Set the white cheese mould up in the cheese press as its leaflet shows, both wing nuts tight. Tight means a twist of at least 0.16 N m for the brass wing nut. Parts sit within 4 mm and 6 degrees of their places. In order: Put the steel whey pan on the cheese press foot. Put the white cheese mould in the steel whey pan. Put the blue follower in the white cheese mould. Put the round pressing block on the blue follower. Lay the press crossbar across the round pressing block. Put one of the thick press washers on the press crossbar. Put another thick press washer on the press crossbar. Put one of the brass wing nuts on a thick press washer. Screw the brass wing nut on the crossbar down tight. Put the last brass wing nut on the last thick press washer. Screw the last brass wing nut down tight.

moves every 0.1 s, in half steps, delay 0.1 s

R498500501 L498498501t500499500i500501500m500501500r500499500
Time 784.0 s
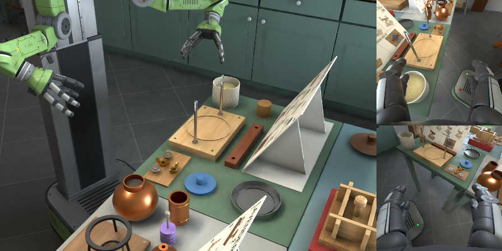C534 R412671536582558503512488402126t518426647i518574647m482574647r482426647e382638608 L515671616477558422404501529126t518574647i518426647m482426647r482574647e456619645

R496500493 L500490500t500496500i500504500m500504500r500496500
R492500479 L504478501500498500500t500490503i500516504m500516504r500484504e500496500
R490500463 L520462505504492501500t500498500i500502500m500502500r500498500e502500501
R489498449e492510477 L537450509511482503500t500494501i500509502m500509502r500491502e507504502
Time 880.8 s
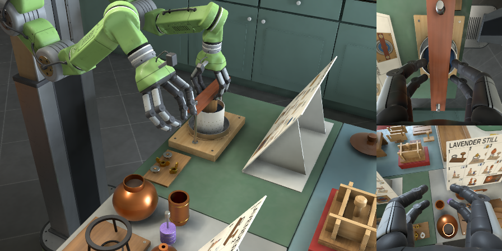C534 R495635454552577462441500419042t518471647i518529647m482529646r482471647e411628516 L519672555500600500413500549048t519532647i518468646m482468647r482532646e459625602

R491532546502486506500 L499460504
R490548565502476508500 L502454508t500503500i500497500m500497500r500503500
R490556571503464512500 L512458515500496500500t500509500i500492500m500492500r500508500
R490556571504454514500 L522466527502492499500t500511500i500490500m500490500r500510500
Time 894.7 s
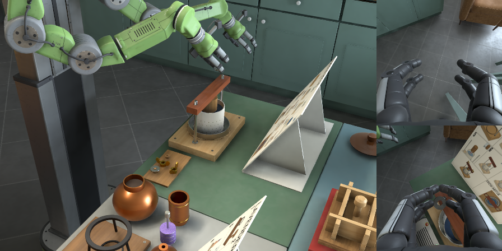C534 R531661579554577534553500415000t518494646i518507646m482521646r482481646e426630532 L564687680555577533552500415069t519543647i518457646m482458647r482543646e464635619

R513518495
R501512496
hold
hold
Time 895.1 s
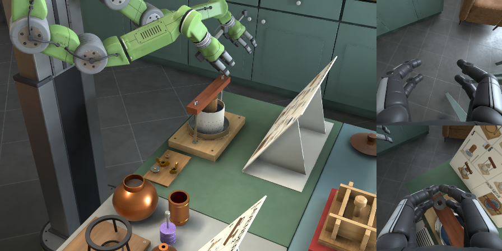C534 R533664578554577533552500414000t518494646i518507646m482521646r482481646e428631532 L564687680555577533552500415069t519543647i518457646m482458647r482543646e464635619

hold
hold
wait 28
R496504501499500498500
R494510502
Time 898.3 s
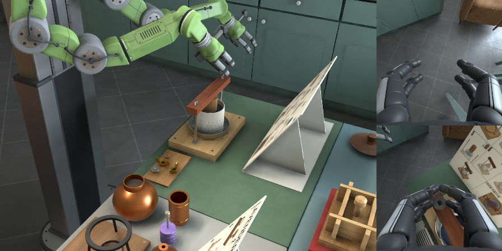C534 R533664578555577533552500414000t518494646i518507646m482521646r482481646e427631532 L564687680555577533552500415069t519543647i518457646m482458647r482543646e464635619

R494512502499500498500
R496510501
R498510499
R498508499
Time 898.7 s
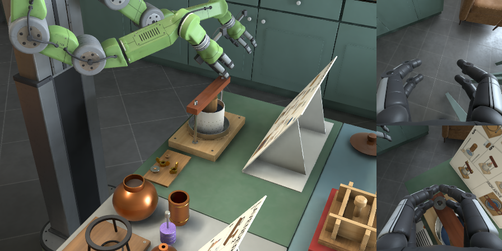C534 R533666579555577533552499415000t518494646i518507646m482521646r482481646e426632532 L564687680555577533552500415069t519543647i518457646m482458647r482543646e464635619

R498504499
hold
hold
hold
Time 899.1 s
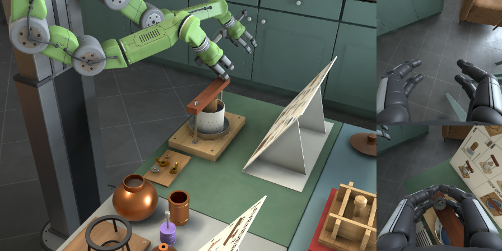C534 R533667579555576533552499414000t518494646i518507646m482521646r482481646e426632532 L564687680555577533552500415069t519543647i518457646m482458647r482543646e464635619

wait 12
Rt500501500i500498499m500496499r500504499
Rt500494501i500505500m500499500r500500499
Rt500485501i500515500m500503500r500495500
Rt500482500i500519500m500505500r500493500
Rt500487500m500505500
hold
